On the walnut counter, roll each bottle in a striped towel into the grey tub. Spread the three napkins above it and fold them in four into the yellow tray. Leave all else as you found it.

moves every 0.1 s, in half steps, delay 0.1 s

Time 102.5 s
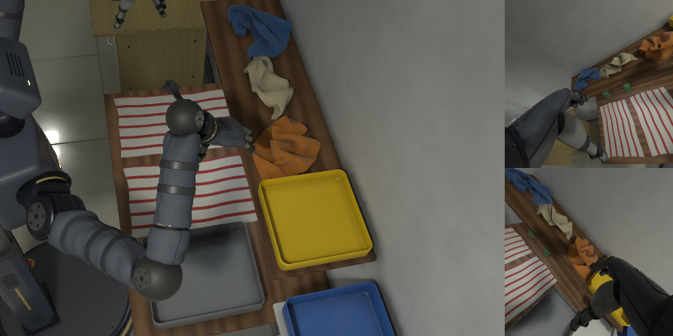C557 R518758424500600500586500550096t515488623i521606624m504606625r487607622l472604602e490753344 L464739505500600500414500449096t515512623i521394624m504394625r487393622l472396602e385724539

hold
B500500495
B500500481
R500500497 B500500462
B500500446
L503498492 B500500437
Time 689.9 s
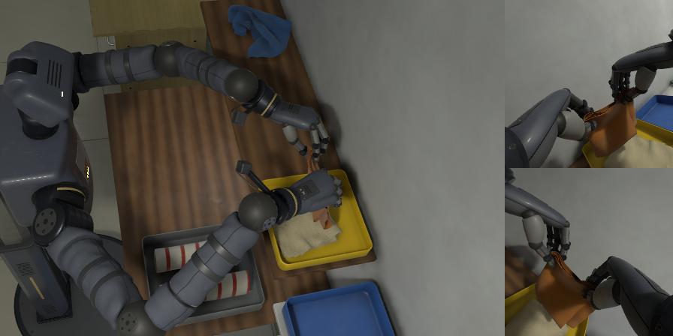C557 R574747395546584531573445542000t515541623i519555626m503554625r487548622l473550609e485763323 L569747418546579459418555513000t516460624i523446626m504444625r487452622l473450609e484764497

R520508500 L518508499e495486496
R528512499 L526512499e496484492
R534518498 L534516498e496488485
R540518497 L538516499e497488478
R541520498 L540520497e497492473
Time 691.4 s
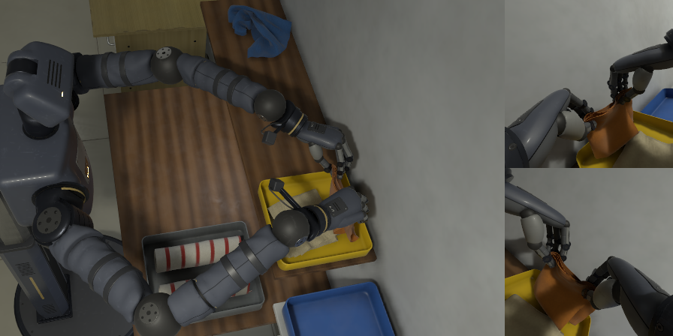C557 R591763394545584530573446541000t515541623i519555626m503554625r487548622l473550609e491767328 L586763417546579459418555514000t516460624i523446626m504444625r487452622l473450609e483760488

R479518495499500502500 L479520495500500503500
R479516495 L479518495
R479516495499500502500 L478518496500500503500
R481518496 L480518497
R481518496498500503500 L478518496500502503500
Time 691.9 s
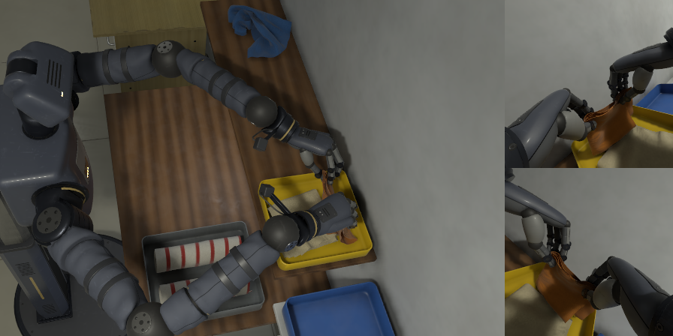C557 R586768393544585529574447542000t515541623i519555626m503554625r487548622l473550609e487770323 L581768415544580459416553514000t516460624i523446626m504444625r487452622l473450609e483761495

R478516496 L478516496
R478516496 L480516497
R479516495499500502500 L479516495502500501500
R479516495 L479516495502500504500
R479516495499500504500 L479516495
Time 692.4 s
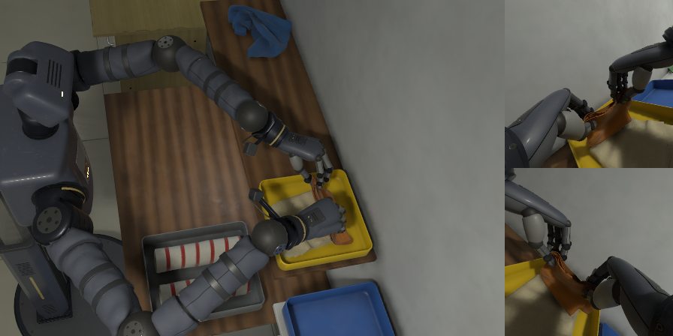C557 R581773391542586528575449542000t515541623i519555626m503554625r487548622l473550609e484772320 L575773414543581460416552515000t516460624i523446626m504444625r487452622l473450609e483761499

R479516495 L478516496500502503500e498496513
R481516496 L480516497e499496512
R482516497499498502500 L482514497
R482514497 L482514497500500503500
R482514497498500503500 L484514495502500504500e501508506
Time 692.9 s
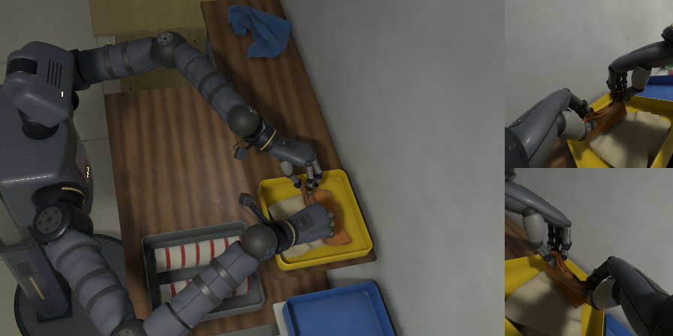C557 R575777390540587528576451543000t515541623i519555626m503554625r487548622l473550609e480774316 L570777413541582460415550516000t516460624i523446626m504444625r487452622l473450609e483761502

R484514495 L482514494e501512508
R482514494 L482514497502502501500
R482514497499500502500 L482512497500502503500
R482512497 L484514498
R485512497499500502500 L482512497
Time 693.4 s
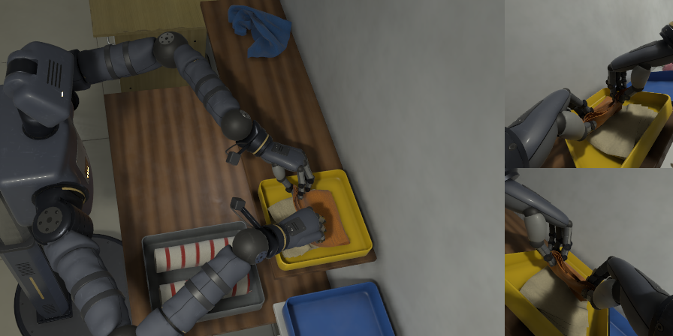C557 R571781389539588527577453544000t515541623i519555626m503554625r487548622l473550609e477776314 L565781412539583460414548517000t516460624i523446626m504444625r487452622l473450609e483763504

R485512497 L485512497
R487512498 L487512498
R490510497 L490510497
R494506498 L493506500
R496504499 L496502499
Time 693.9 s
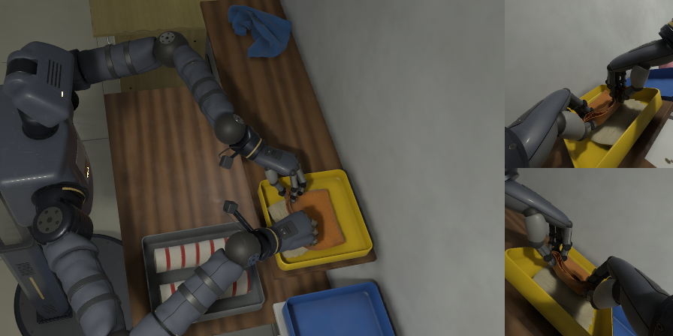C557 R568784388539588527577453544000t515541623i519555626m503554625r487548622l473550609e475777312 L562784411539583460414548517000t516460624i523446626m504444625r487452622l473450609e483764505

L497502500
hold
hold
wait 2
Rt502520492i501485494m501494498l499501500 Lt502479491i496514494r500499500l500499500
Rt501511496i501492496m501498499r500505500l499505500 Lt500489496i497507497m500503499r500495500l499495500
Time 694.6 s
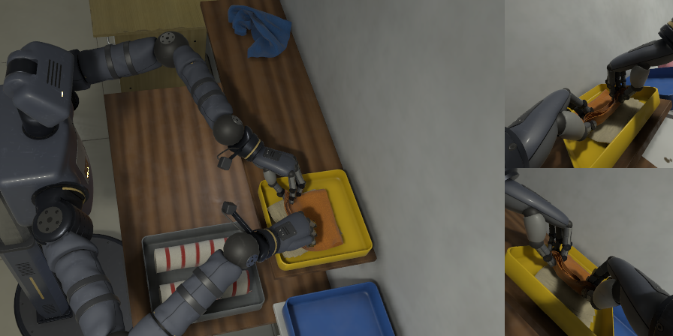C557 R567784388539588527577453544000t515541623i519555626m503554625r487548622l473550609e474778312 L562784411538583460414548517000t516460624i522446626m504444625r487452622l473450609e483764505

Rt500499500i502500499m501502500r500508500l499509500 Lt500501500i499499499m500499500r500492500l499492500
Rt499495501i501503499m500504500l501506500 L500498500t500505501i500497500m500498500r500492500l500494500
Rt499494501r500506500l500506500 Lt500505501i500497500r500494500l500494500
Rt499495501r500504500 Lt500504501i500498500
R499498502t500496500i500503500m500502500r500505500l500505500 Lt500504500i500497500m500498500r500497500l500496500
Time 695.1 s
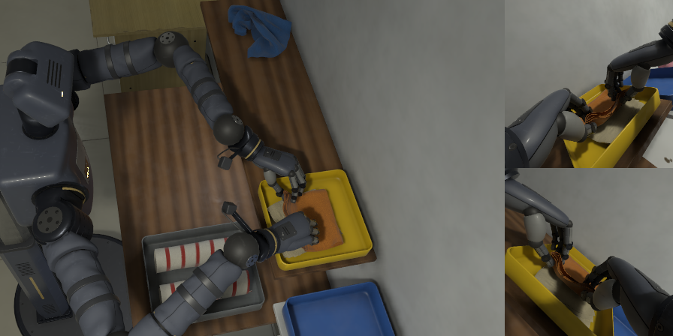C557 R567784388539588527577453544008t515535624i521558625m504558625r487558621l472560609e474778312 L562784411538583460414548517007t515464625i521442626m504442625r487442622l472440609e483764505

Rt500498500i500502500r500503500l500503500 Lt500502500
L500498500
hold
Rt500497500i500503500m500503500r500503500l500503500 Lt500503500i500497500m500497500r500497500l500497500
R500498500
Rt500498500
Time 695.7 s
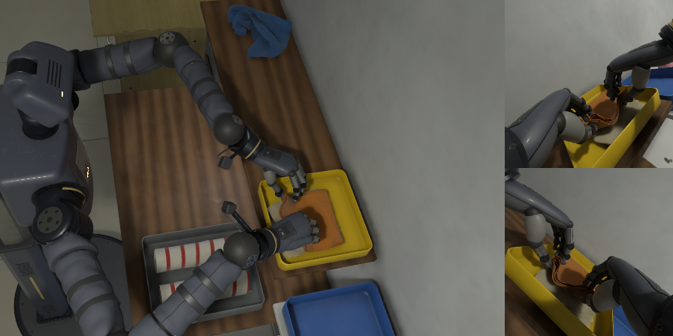C557 R567784388539588527577453544014t515532624i521561625m504561625r487562621l473564609e475777312 L562784411538583460414548517014t515468625i521438626m504439625r487438622l473436609e483764505

L500498500
R499498502t500498500i500503500m500503500r500503500l500502500 Lt500503500i500498500m500497500r500497500l500497500
R499496502 L498496499t500502500
R499494502t500496500i500503500m500504500r500503500l500504500 L498494499t500503500i500497500m500496500r500496500l500496500
R497490500r500502500 L496490499l500498500
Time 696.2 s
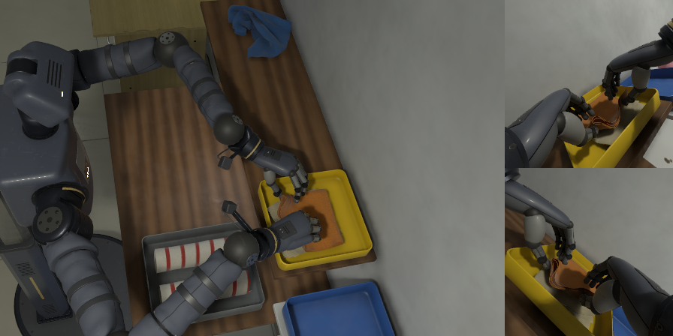C557 R567783388539588527577453544021t515529624i521565625m504565625r487566622l473567609e475777312 L562783410538583460414548517021t515471625i521435626m504435625r487434622l473432609e483764505

R493486500t500497500i500502500m500502500r500502500l500503500 L494486498t500503500i500497500m500497500r500497500l500498500
R491482498 L491482498
R488478499t500498500i500502500m500502500r500502500l500502500 L490480497t500503500i500498500m500498500r500498500l500498500
R487478498 L488478499e493478500
R484476495t501498500i500502500m500502500r500502500l500502500 L483476500503500500500i500498500m500498500r500498500l500498500e492472497
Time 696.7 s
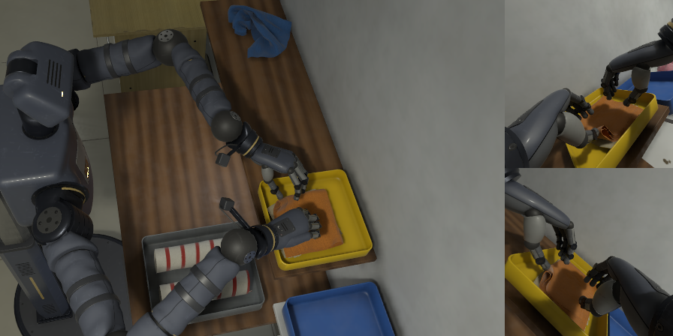C557 R565779388539588527577453544028t514525624i521568625m504569625r487569622l473571609e474777312 L560779410538583460414548517029t514475625i521432626m504431625r487430622l473429609e482761505

R479474492 L477472501504498501500r500499500e492476501
R474470488501500498500t500498500i500502500m500502500r500502500l500502500 L473470500506498499500t501502500i500498500m500498500r500498500l500498500e492478501
R470468487 L469468502506498499500r500499500e489472502
R467468488t500498500i500502500m500502500r500502500l500502500 L467468501506498499500t500502500i500498500m500498500r500498500l500498500
R470472487500500497500 L472470501506498499500r500499500
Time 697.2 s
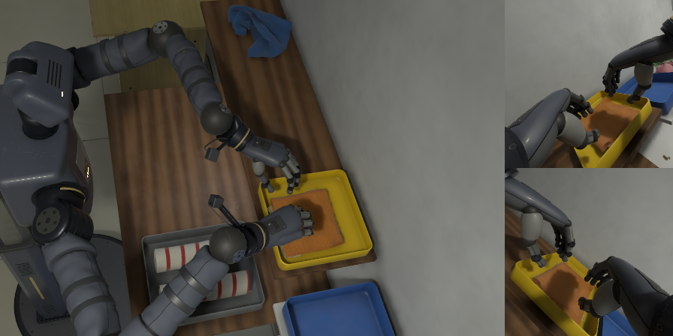C557 R558771385539588527576452543033t515523624i521571625m504571626r487572622l473574609e471777310 L553771410540585465414548518034t515477625i521429626m504428625r487428622l473426609e480754505

R477478491 L476478502506498499500t500501500
R486486495 L484486501504498501500
R494492498 L493492500
hold
hold
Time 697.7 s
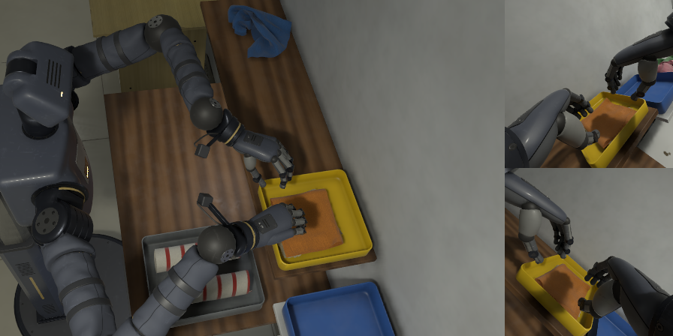C557 R554767383540587527576452544035t515522624i521572625m504572626r487572622l473575609e469777309 L549767410540586468414547518035t515478624i521428626m504427625r487427622l473426609e478751505

hold
hold
B500500504
B500500516
L499500502 B500500534
R501500506 L500500507 B500500551
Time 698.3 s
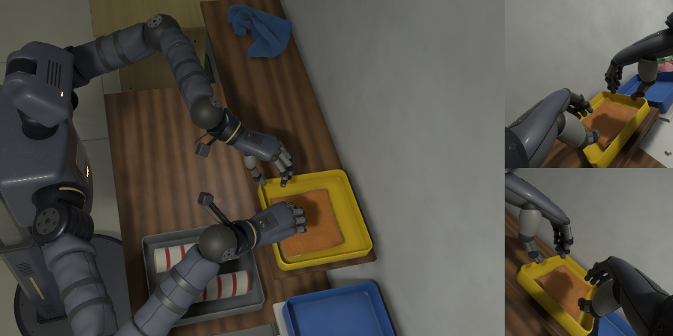C557 R556767387540587528575451546035t515522624i521572625m504572626r487572622l473575609e474777312 L549767414541586469413547516035t515478624i521428626m504427625r487427622l473426609e475751508

R500500510 B500500562
L500498510 B500500567
B500500567
R498498499 B500500561
B500500550
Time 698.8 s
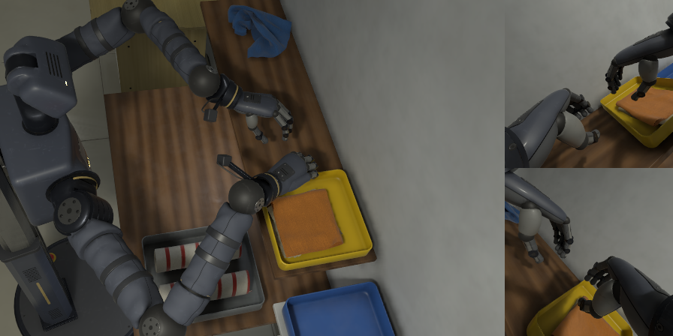C557 R562768425532588536562452562035t515522624i521572625m504572626r487572622l473575609e501777333 L550767450547586479412547495035t515478624i521428626m504427625r487427622l473426609e455751524

B500500535
L501500496 B500500518
R499500494
R499500492 L500500493
hold
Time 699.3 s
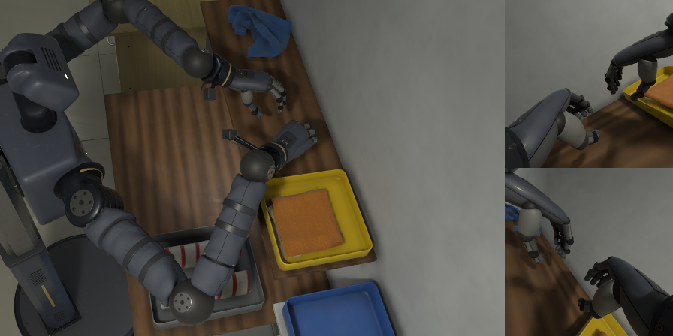C557 R562767439529588539556452567035t515522624i521572625m504572626r487572622l473575609e507777339 L548767462549586483413547487035t515478625i521428626m504427625r487427622l473426609e449751527

hold
hold
R497500508t500499500i500501500 L497500510t500501500
R496500512499502502500m500501500r500501500 L495500516500500503500i500499500r500499500l500499500
R492502521498504503500 L493502527501500506500
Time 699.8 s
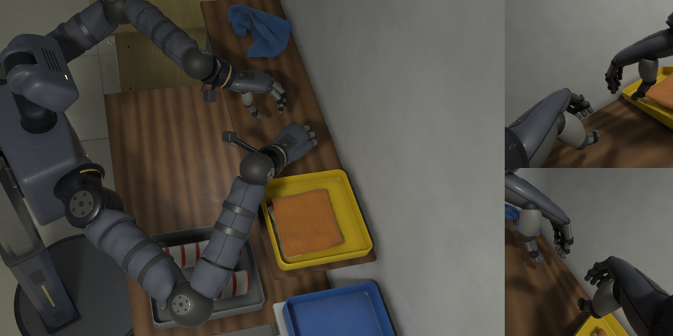C557 R562767439529587539557452567035t515522624i521572625m504572626r487572622l473575609e507777340 L548767463548586483413547488036t515478624i521428626m504427625r487427622l473426609e449751528

R486502532495504504500t500499500i500501500m500501500r500501500l500501500 L489502542502500507500t500501500m500499500r500499500l500499500
R481504546494506505500 L485502561503500510500
R477502558494508505500t500498500i500501500m500501500r500502500l500502500 L480502575503500512500t500502500i500499500m500498500r500499500l499498500
R476504567492508507500 L477504585503500512500e465498544
R473504570492510507500t500498500i500502500m500502500l500502500 L476504589505500514500t500502500i500498500r500498500l500498500
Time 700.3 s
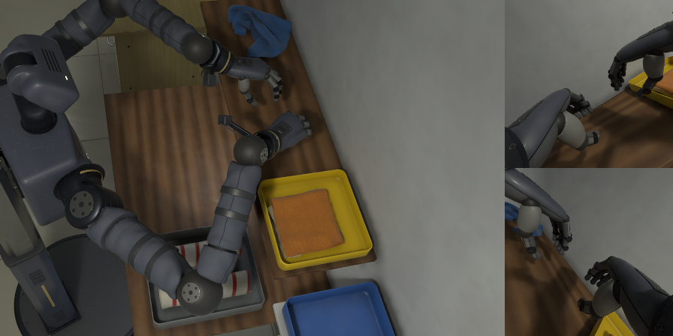C557 R558768449527590533563457565038t515520624i521574625m504574626r487575622l473576609e514771349 L544768477541590485409540489039t515480624i521427626m504426625r487426622l473424609e442751537

R473506570492510507500 L477502592504500515500
R473506570493510510500t500498500m500502500r500501500e526458566 L477504592504500515500t500502500i500498500m501499500r500498500l500499500
R473506570493510510500e522456568 L477504592505500516500
R473504570492510507500i500501500m500501500r500502500l499502500e520458574 L476504594505498516500m500498500r500499500l500499500
R473506570492510507500e517462577 L476504594505498514500r500499500l500499500
